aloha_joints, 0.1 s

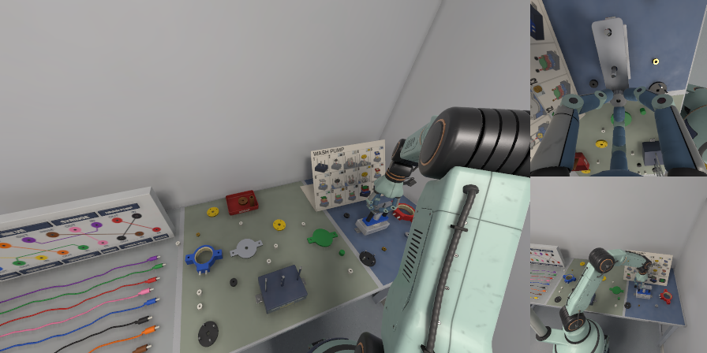R joints 47 29 92 6 55 168, 353 -389 156, -1 1 -100, -78 62 1, 20, tips 0 -18 146, 16 8 146, -15 10 146. Torso joints 289. Base. Camera 52 182 700, 73 -24 -64, -32 -95 0
[0.828, 0.499, 1.607, 0.109, 0.962, 2.929, 0.14, 0.000, -0.018, 0.146, 0.016, 0.008, 0.146, -0.015, 0.010, 0.146, 0.289, 0.000, 0.000, 0.000]

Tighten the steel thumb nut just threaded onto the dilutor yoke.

[0.826, 0.497, 1.609, 0.109, 0.963, 2.887, 0.04, 0.000, -0.016, 0.145, 0.013, 0.007, 0.145, -0.012, 0.008, 0.145, 0.289, 0.000, 0.000, 0.000]
